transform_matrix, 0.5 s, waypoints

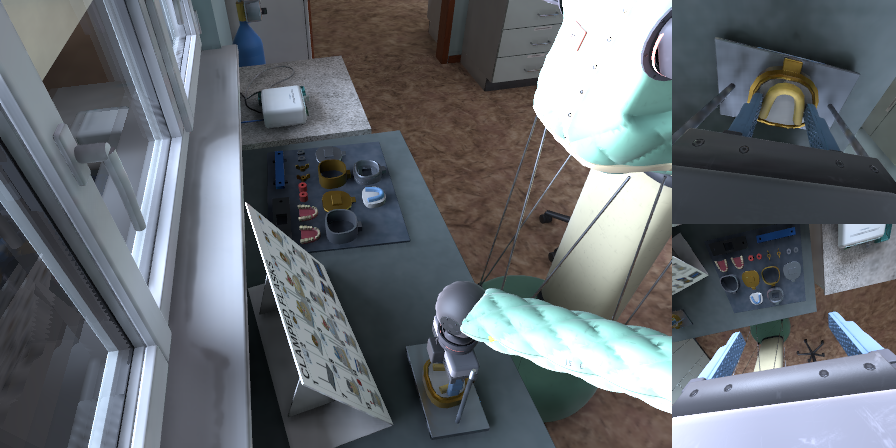R 633 -332 610, 0 0 -100, 0 -100 0, 110. L 545 427 57, 0 0 -100, 3 100 0, 55. Camera 792 831 882, -9 -72 -69, -99 17 -4
right matrix: 1.000 -0.001 -0.001 0.633 -0.001 -1.000 0.000 -0.332 -0.001 0.000 -1.000 0.610; gripper: 0.110
left matrix: -0.999 0.032 -0.002 0.545 0.032 0.999 0.000 0.427 0.002 0.000 -1.000 0.057; gripper: 0.055

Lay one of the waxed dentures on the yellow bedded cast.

right matrix: 1.000 0.000 -0.002 0.633 0.000 -1.000 0.001 -0.332 -0.002 -0.001 -1.000 0.610
left matrix: -0.999 0.032 -0.002 0.545 0.032 0.999 0.001 0.427 0.002 0.000 -1.000 0.059; gripper: 0.071
